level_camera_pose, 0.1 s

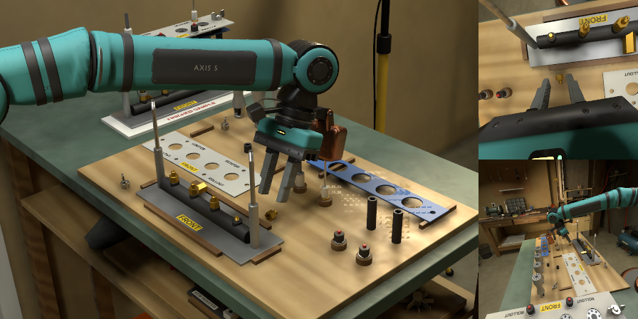R 28 689 1127, -29 91 -30, -72 0 70, 32. Camera 1608, -2 48 87, 100 5 0
R507672532471591470428500570032

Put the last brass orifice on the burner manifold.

R507675532470591470429499571032
